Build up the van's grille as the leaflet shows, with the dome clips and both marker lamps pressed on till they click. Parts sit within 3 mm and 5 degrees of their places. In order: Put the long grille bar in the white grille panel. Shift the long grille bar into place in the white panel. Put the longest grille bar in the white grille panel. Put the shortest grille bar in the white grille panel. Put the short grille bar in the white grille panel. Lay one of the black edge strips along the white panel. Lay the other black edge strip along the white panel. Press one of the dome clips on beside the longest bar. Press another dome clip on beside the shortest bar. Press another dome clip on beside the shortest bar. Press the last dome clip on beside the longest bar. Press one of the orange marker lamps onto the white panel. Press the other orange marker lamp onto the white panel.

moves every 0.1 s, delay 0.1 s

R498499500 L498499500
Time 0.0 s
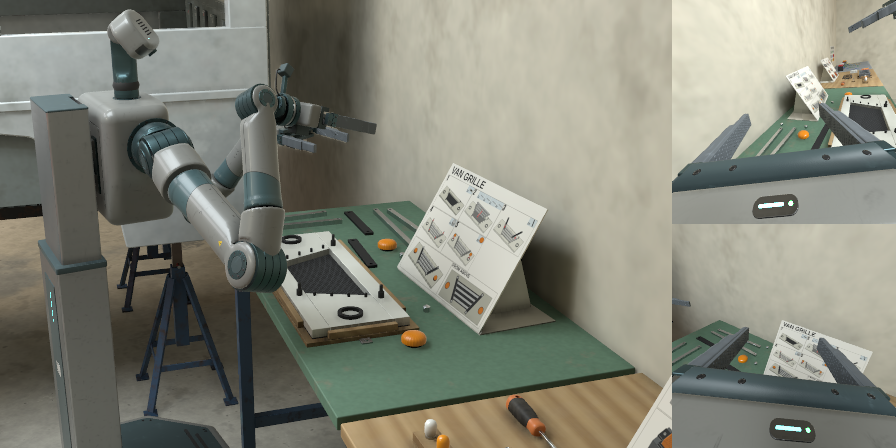C518 R510606746577529557560495420128e457661669 L498645868574507433433504426128e391703914

R498497501 L498497500
R498491501e500493500 L498491500e501492500
R498483501e500485500 L499483501e501484500
R498474500e500476500 L499475501e501476500
R498468500e501469498 L498468501e503471501
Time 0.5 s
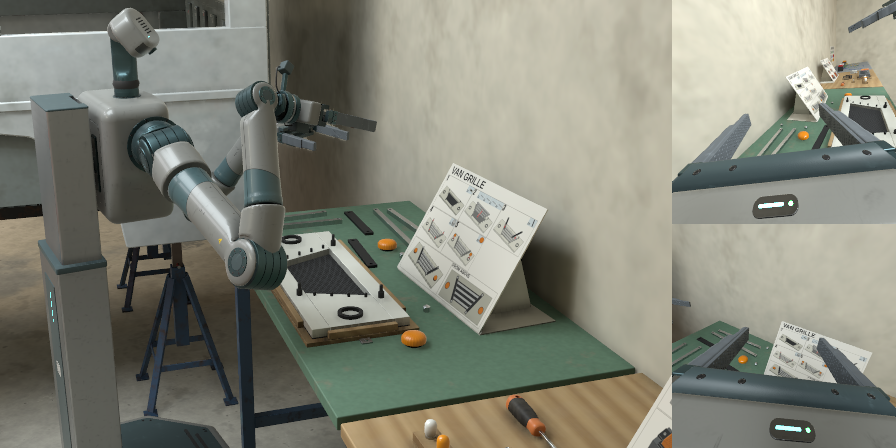C518 R510604746577529557560495420128e458658669 L498642867574507433433504426128e391701914

R498466500e501467498 L498467500e503470501
R498469501e500470499 L498469500e502471501
R498470501e500471499 L499471500e501472500
R498472501e500474500 L499472501e501473500
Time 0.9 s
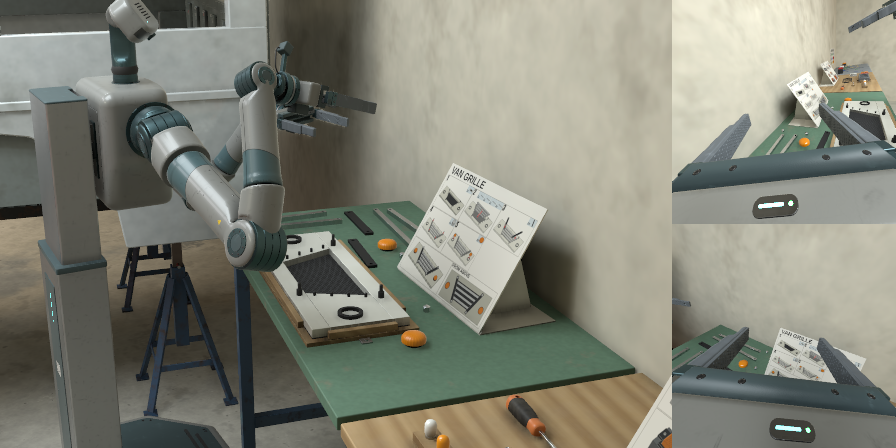C518 R510593746577529557560495420128e458648668 L497632867574507433433504426128e392691914

R498473500e500475500 L499473501e501474499
R498473500e500476501 L498473501e500474499
R499472500e500474500 L498472500e500473499
R499472501e500474500 L498472500e500473499
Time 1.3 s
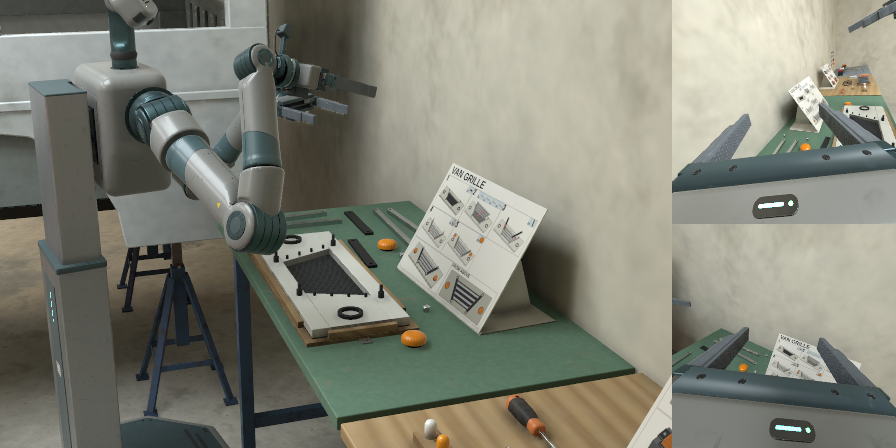C518 R510584746577529557560495420128e458639668 L498623868574507433433504426128e392682914

R498476501e499478502 L498476500e498475498
R498483501e499486503 L498483501e497481498
hold
hold
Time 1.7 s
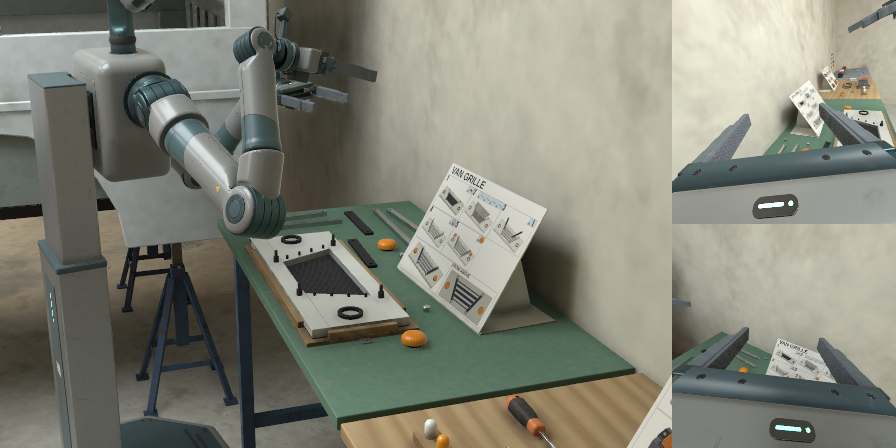C518 R510576746577529557560495420128e458631669 L497615867574507433433504426128e392674914

hold
hold
B500498499
B501491497
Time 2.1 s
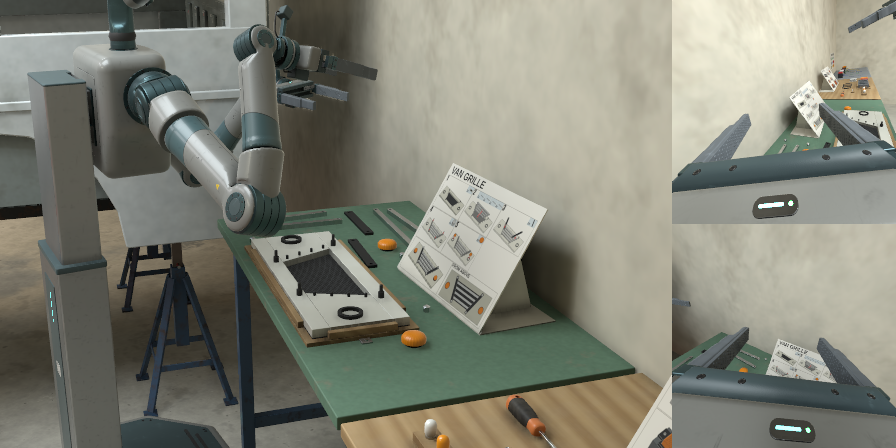C518 R510576746577529557560495420128e457631669 L498615868574507433433504426128e391673914

L499499499 B502480493
B503468489
B504458485
B504450482
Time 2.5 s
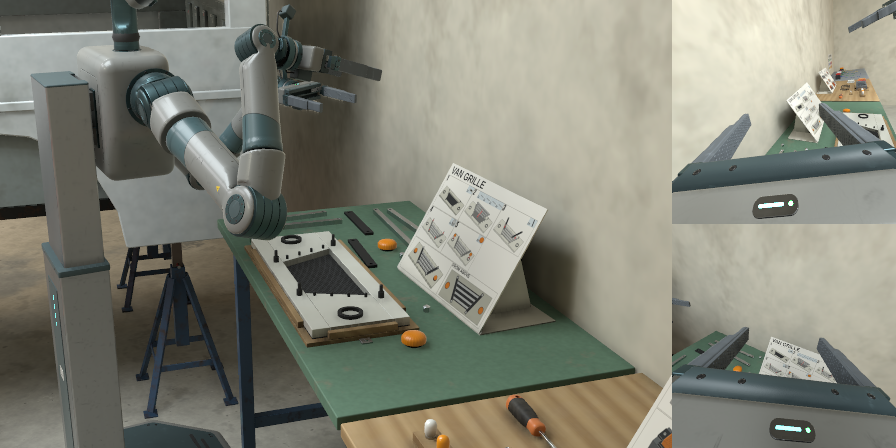C518 R514575735579529554558494419128e459631660 L504615857572507431431504428128e398673907

B504444479
B505440478
B505438477
B505438477
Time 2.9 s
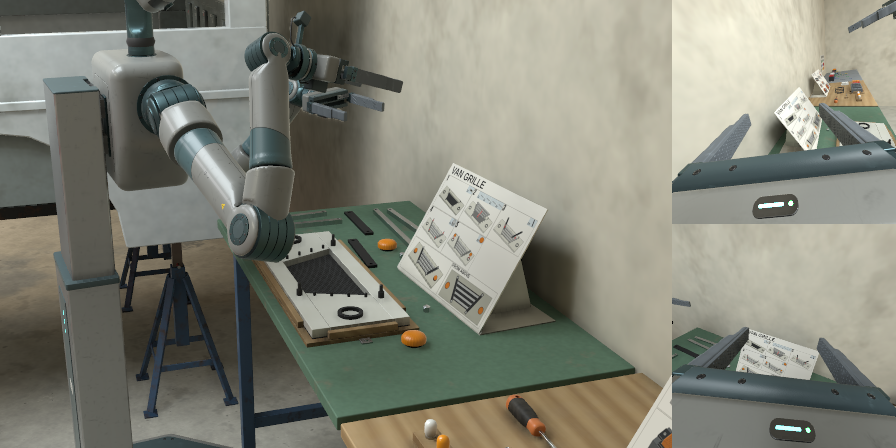C518 R523576703582529550553495415128e463631634 L521615825568507427426504432128e417673884

B505440478
B504444480
B504451482
B503459485
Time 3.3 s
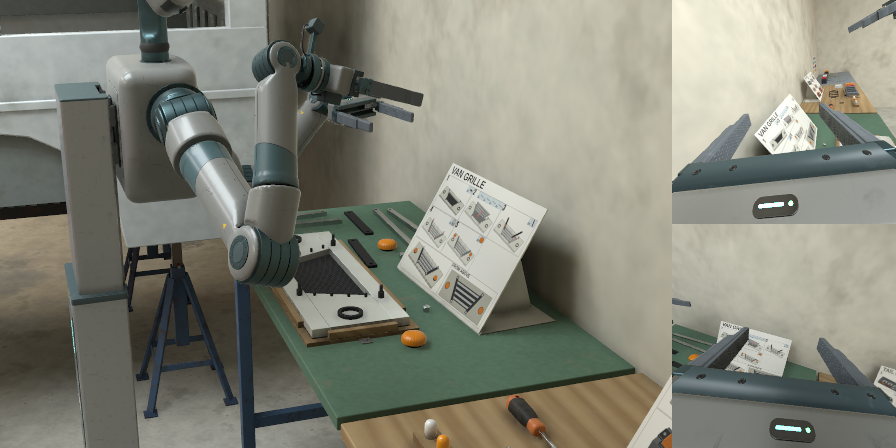C518 R530576670585529544548495412128e466631605 L536615792563507423422504437128e436673857

B503469489
B502480493
hold
hold
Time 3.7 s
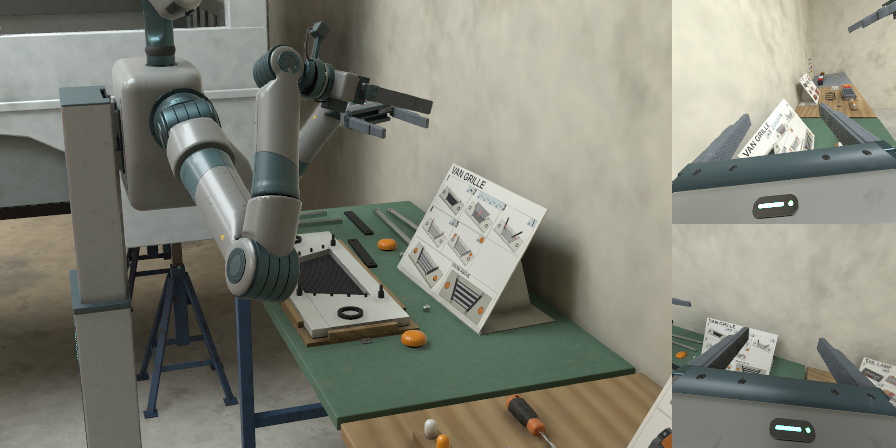C518 R532576655586529542545495411128e467630589 L542615776560507421420504440128e445673843

hold
hold
hold
hold
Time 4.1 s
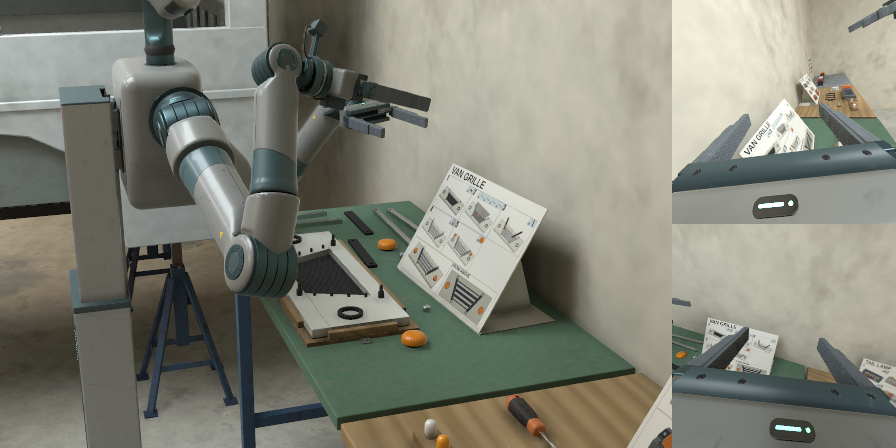C518 R532576657586529542545495411128e466630590 L542615778561507421420504440128e445673843

hold
hold
hold
L499504506501500501496
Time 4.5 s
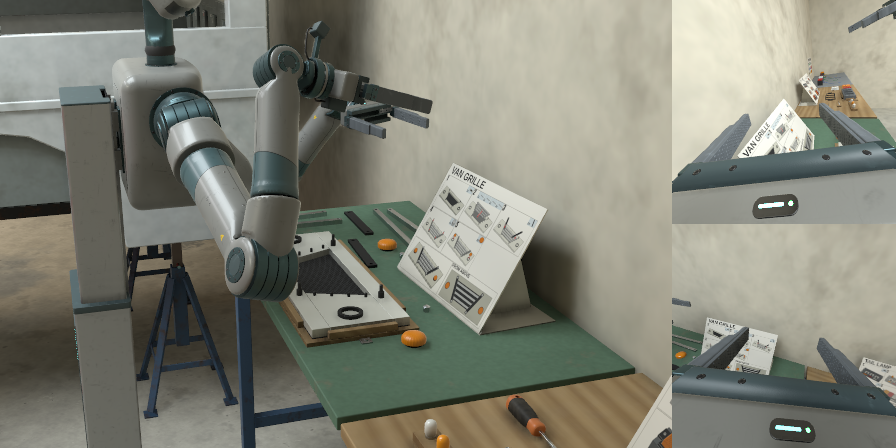C518 R532576656586529542545495411128e466631589 L542615777560507421420504440128e446673842

L501511512503501502487
L503522523506502505500
L505532534509503507488
R498499501 L506541544512504509500
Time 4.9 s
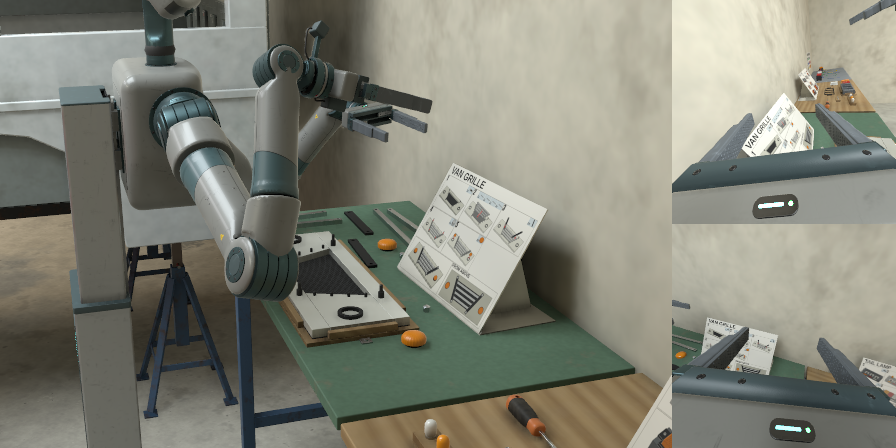C518 R532576656586529542545495411128e466631590 L543619782559513420419504441104e445672845

L506547550515505511489
L506550553517505512500e501474531
L506551553518505513489
L506551553519505513500
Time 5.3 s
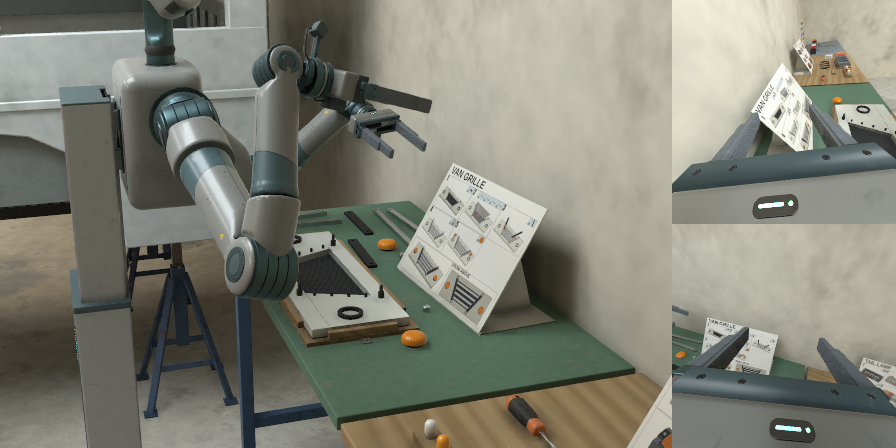C518 R532576656586529542545495411128e466631590 L546635798552533421416503446081e443665856

L506549553520505513489
L505549553521505513500
L505548553521505512488
L505548553521505512500
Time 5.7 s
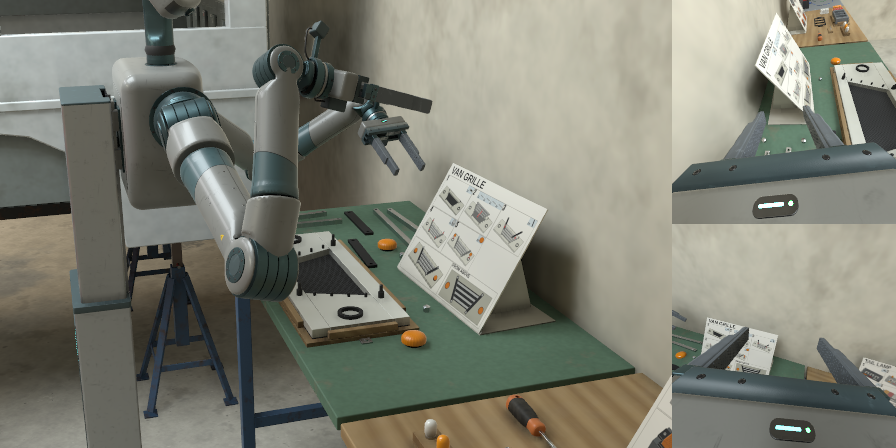C518 R532576656586529542545495411128e466631590 L548652815540557428412502452059e446656864

L505548554521506512489
L505548555521505511500e522473503
L506548556521505510491
L506548556521505510500
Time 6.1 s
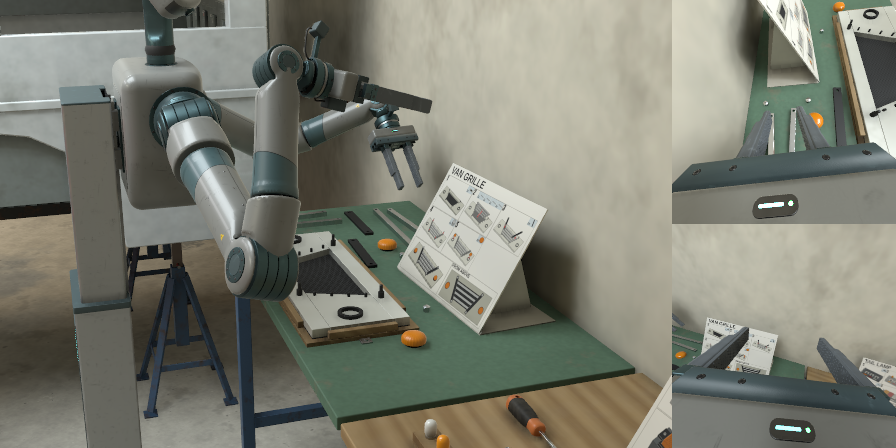C518 R532576656586529542545495411128e466631590 L551669833527576441409501459038e451646868

L506548556521505509500
L506546554519504508500
L505541549517504506500
L504532539513503505500
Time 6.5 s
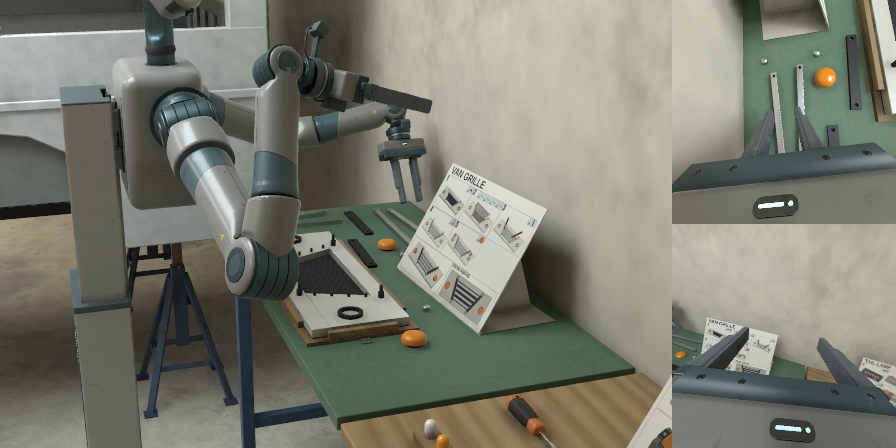C518 R532576656586529542545495411128e466631590 L553685851516590458407500465038e458638866

L503522528509502503500
L502512516
L500506507503500500500
hold
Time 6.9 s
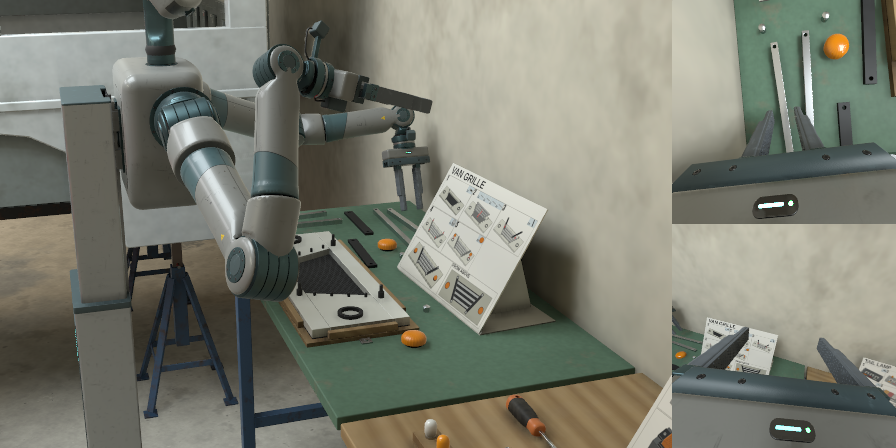C518 R532576656586529542545495411128e466631590 L555692860511594466406499467038e464633864

hold
hold
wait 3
L498498500
hold
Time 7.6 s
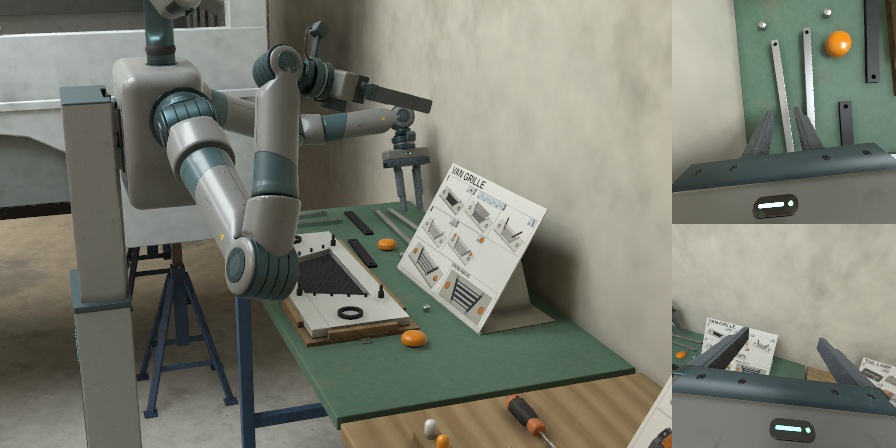C518 R532576656586529542545495411128e466631590 L555693860511594468406500467038e464633864

hold
hold
L499505498
L500513496
L500524496
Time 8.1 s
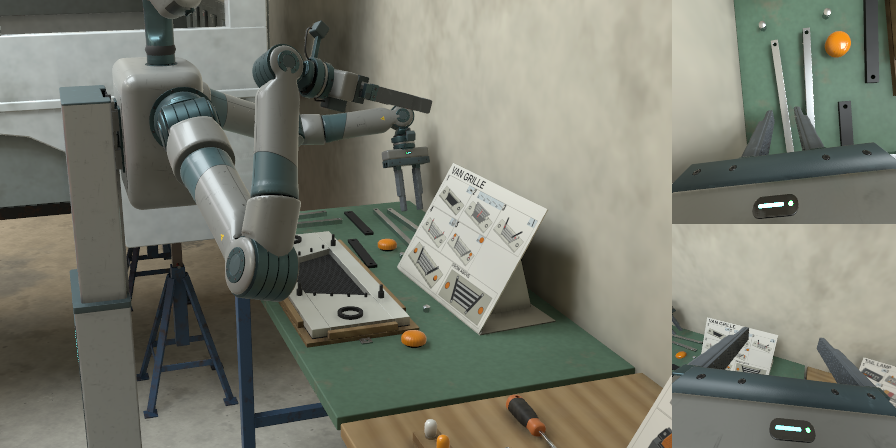C518 R532576656586529542545495411128e466631590 L555693860512594468406500467038e464633864

L499530498500499500500
L498528500
L498522500
L499512500
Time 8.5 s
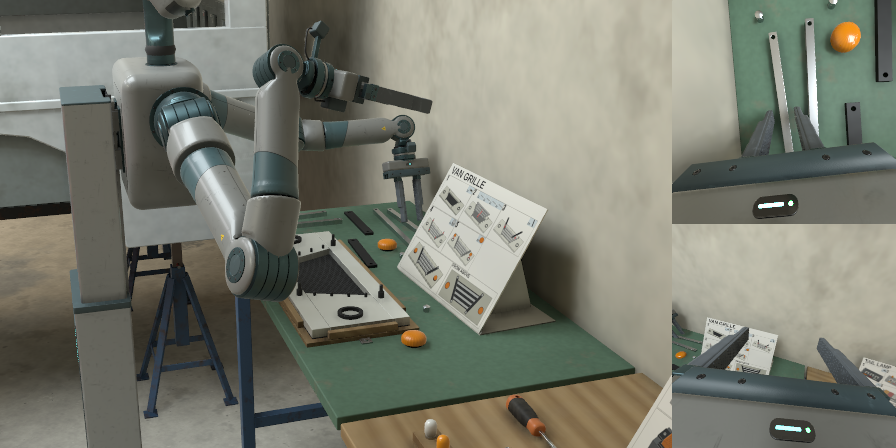C518 R532576656586529542545495411128e466631590 L555702859511594467406500466038e464636861

hold
hold
L498499501500500500469
hold
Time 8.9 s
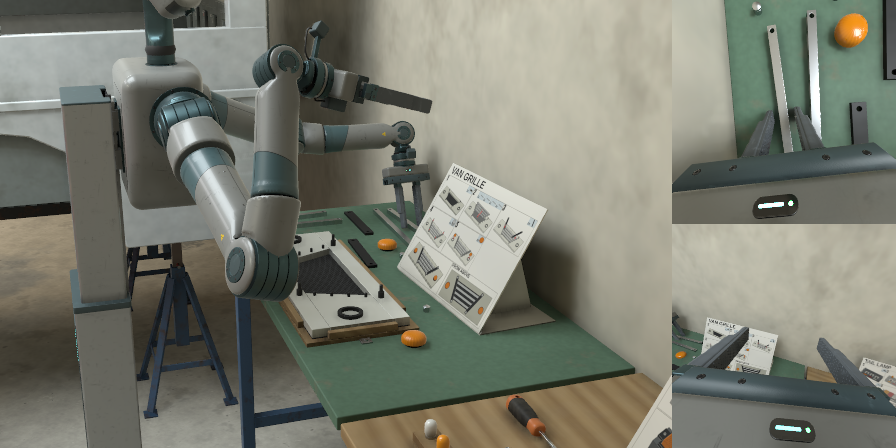C518 R532576656586529542545495411128e466631590 L555705859512594468406500466038e464637861

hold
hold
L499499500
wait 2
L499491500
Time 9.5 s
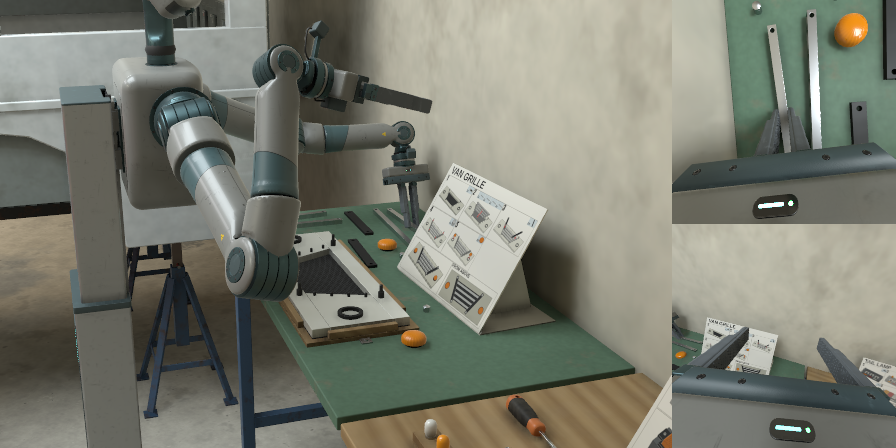C518 R532576656586529542545495411128e466631590 L555705859512594468406500466015e464637861

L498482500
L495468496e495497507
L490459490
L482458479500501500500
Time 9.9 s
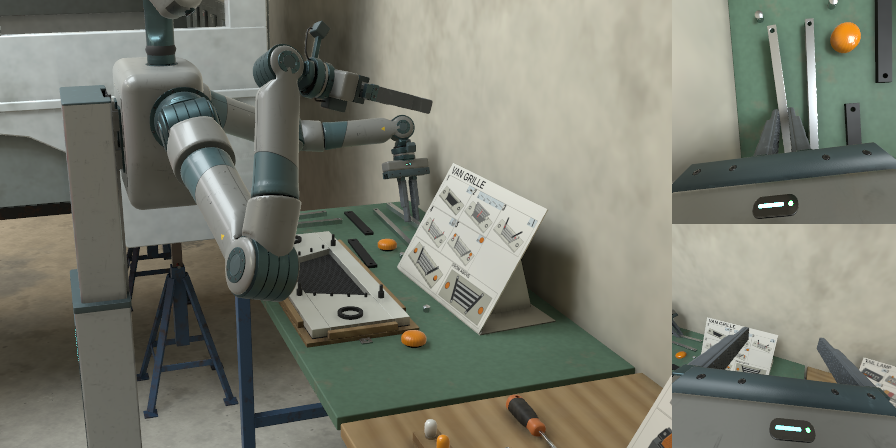C518 R532576656586529542545495411128e466631590 L555699858512594468406500466016e463636862

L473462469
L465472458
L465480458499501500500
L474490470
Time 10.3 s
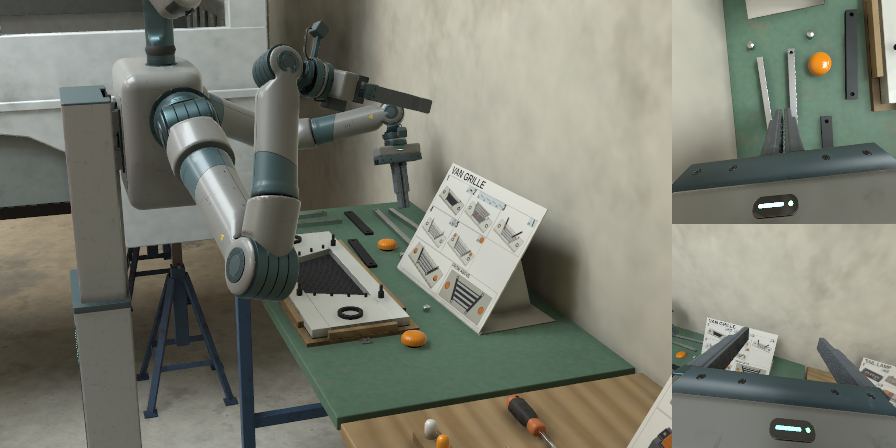C518 R532576656586529542545495411128e466631590 L546687848512594469406501466004e456639868

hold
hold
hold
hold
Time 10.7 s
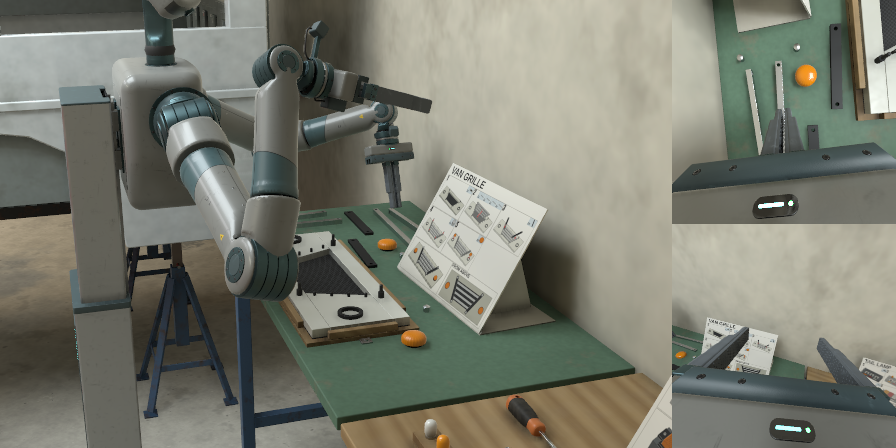C518 R532576656586529542545495411128e466631590 L542685843512594468406501467004e451643870

hold
L502499505500500500505
L507501510501500500514
L516503519502500501500
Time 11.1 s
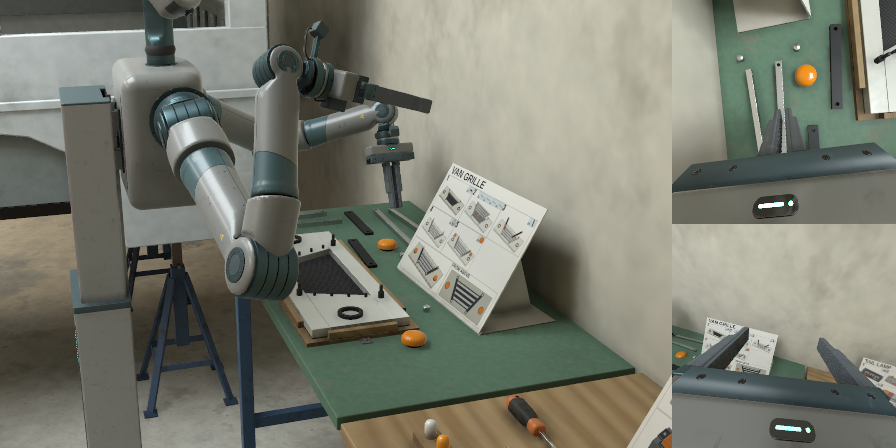C518 R532576656586529542545495411128e466631590 L542685843512594468406500467008e451642870

L524506527504499501511
L529510533505499502500
L529516533506499502507
L523524528506499501500
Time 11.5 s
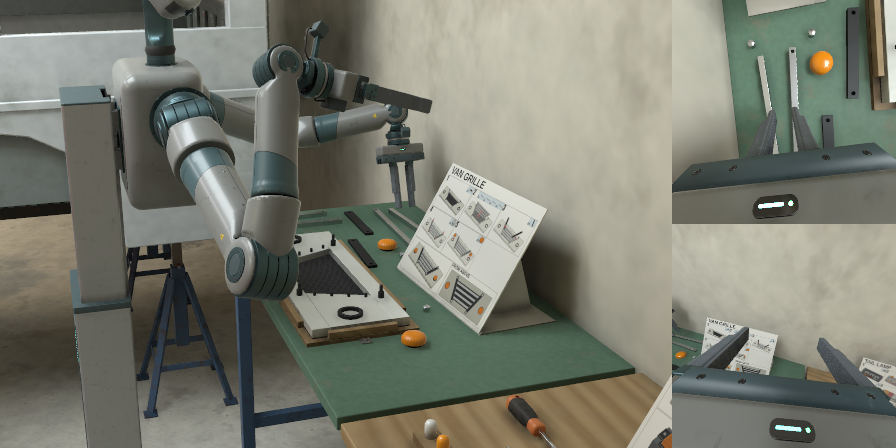C518 R532576656586529542545495411128e466631590 L550688852510595471406499466036e458637867

L515530520505499501500
L507534512504499500500
L502532507503499500500
L500526503
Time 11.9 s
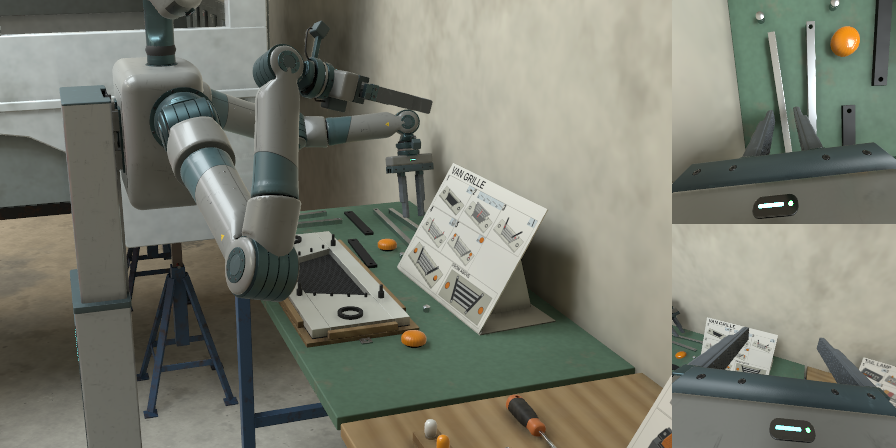C518 R532576656586529542545495411128e466631590 L556698858508597476406499466036e466634861

L499518501
L499510501
L498505500
hold
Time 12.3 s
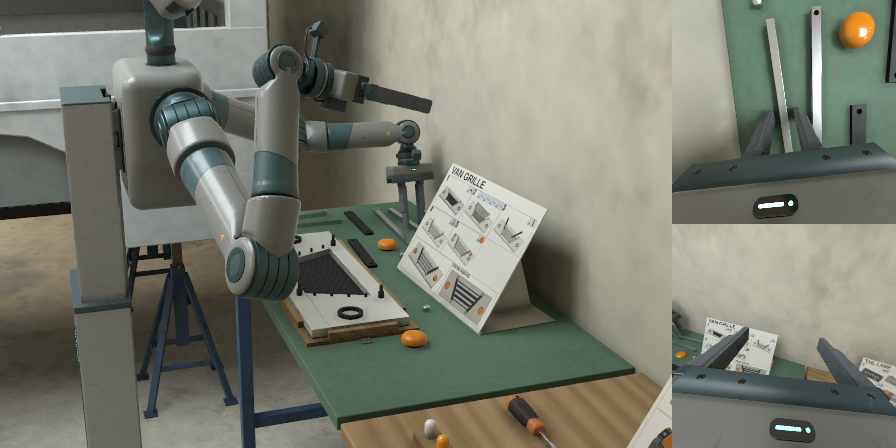C518 R532576656586529542545495411128e466631590 L556704858508597477406500465036e466636859

L498500500500500500464
hold
hold
hold
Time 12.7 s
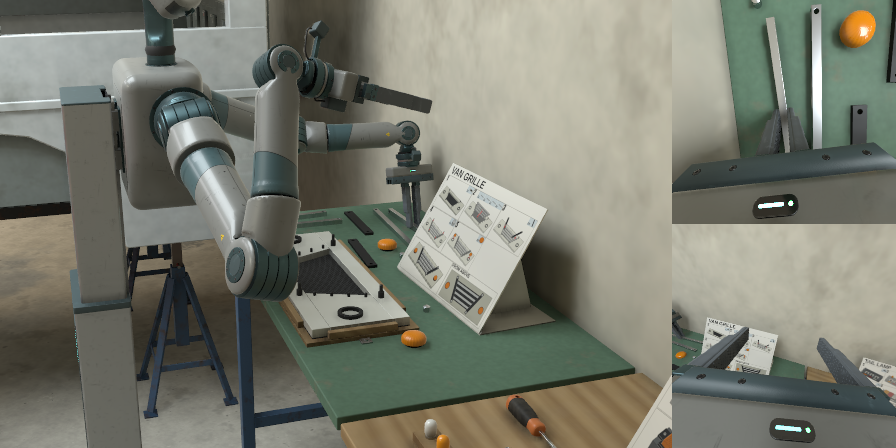C518 R532576656586529542545495411128e466631590 L556705858508597477406500465013e466636859

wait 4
L498498501
hold
hold
L498492501
L498484499500501499500
L494473492501504497500
L489467483502507495500e485506514
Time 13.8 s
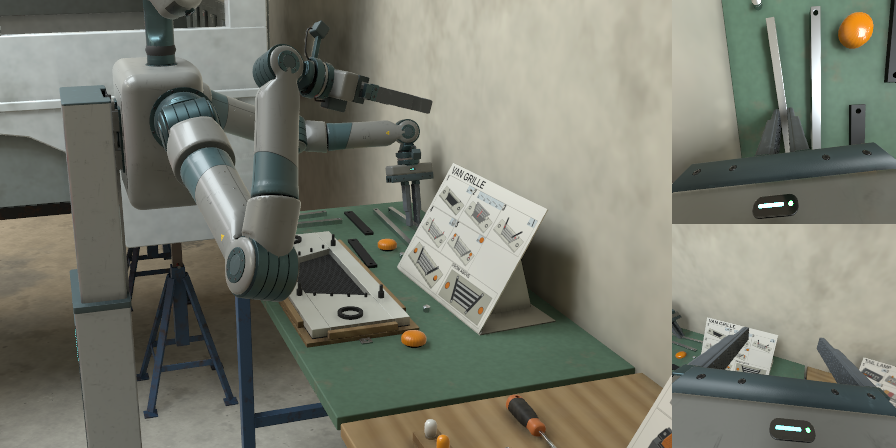C518 R532576656586529542545495411128e466631590 L556703858508597477406500465013e466636860

L482469470502511493500e476514516
L477474460502513492500e472518515
L472482451501516490500e470522513
L470486446501517489500
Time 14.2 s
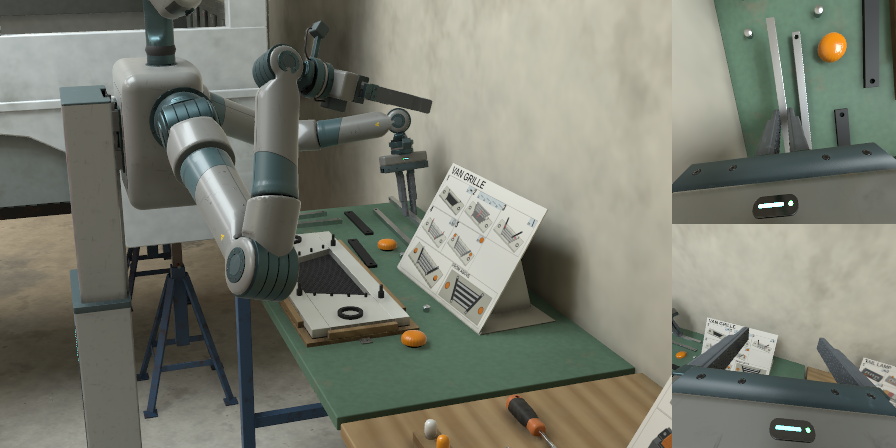C518 R532576656586529542545495411128e466631590 L552693850513597479403508475013e458639866

L469490444500519488500
L469492444500520487500
L470494444499520487500
L470495445498520487500
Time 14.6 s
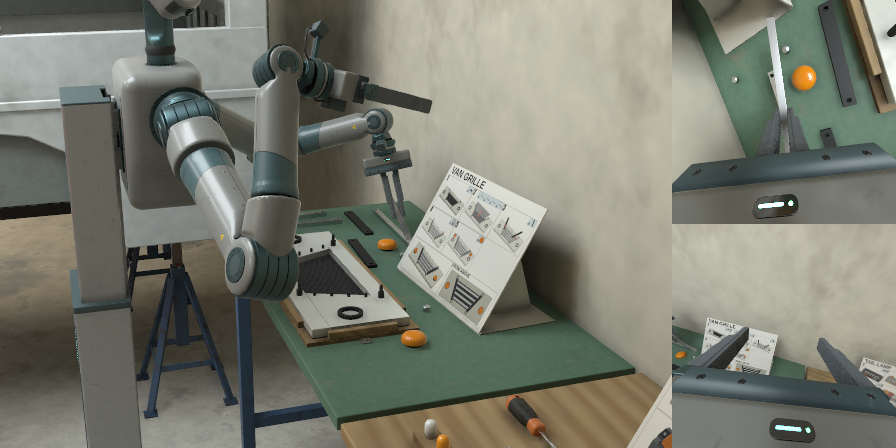C518 R532576656586529542545495411128e466631590 L542689832522595478403522496013e447647870

L471496446497520487500
L471497446497520487500
L472497446496520487500e479520497
L472497447496520487500e480520496
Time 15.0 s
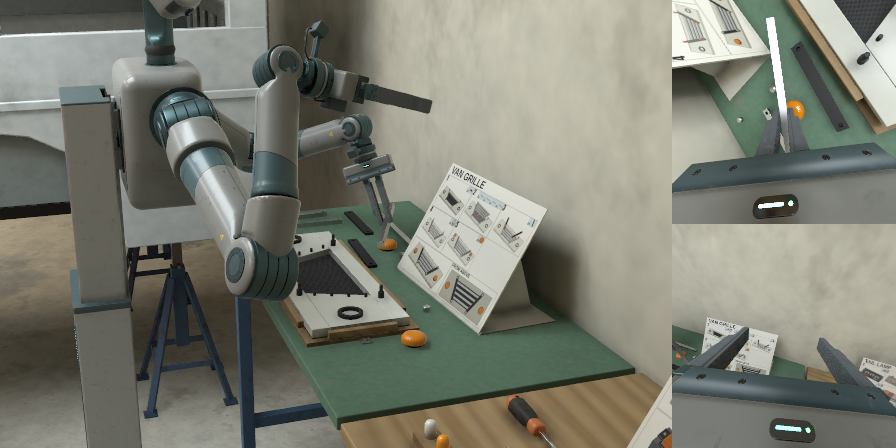C518 R532576656586529542545495411128e466631590 L532688814531590470409537517013e439652871

L471497447495520487500
L471497447494520487500
L470498447493519487500
L470498446493519488500
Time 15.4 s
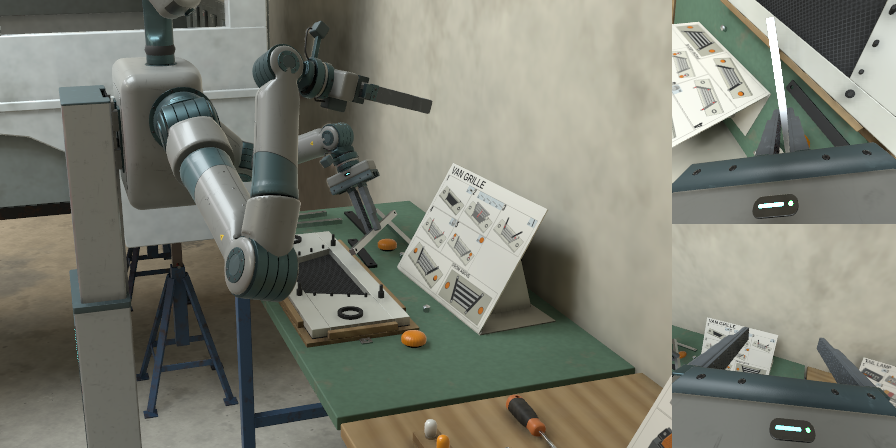C518 R532576656586529542545495411128e466631590 L523687796536584458421551534013e433659870

L469497445492519488500
L469497444492520489500
L467497443491520489500
L467498443491520490500
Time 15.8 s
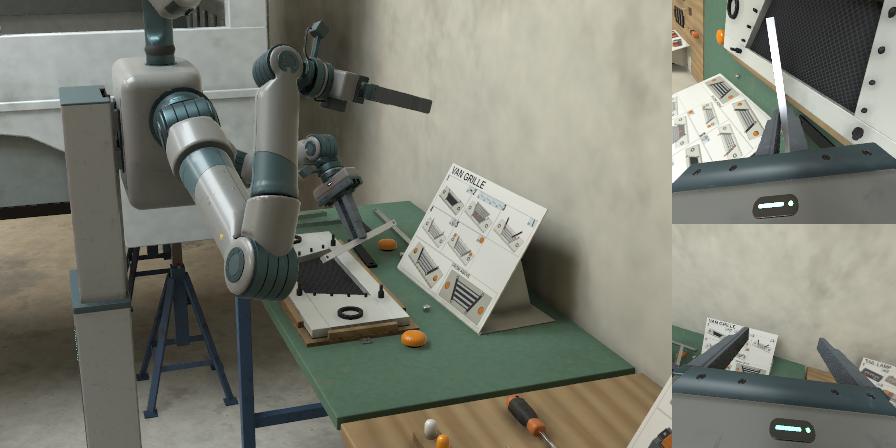C518 R532576656586529542545495411128e466631590 L513687778536575444438564545013e427664867

L467498445491518491500
L468499448491516492500
L470499451491515493500
L471501454492514494500
